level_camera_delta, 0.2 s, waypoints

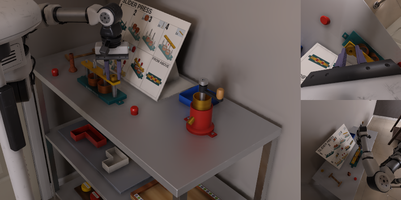R -133 646 1228, 0 100 -1, -100 0 -4, 27. Base. Camera 745, 0 52 85, 100 1 0

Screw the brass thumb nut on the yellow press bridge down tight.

R499500500500556499490
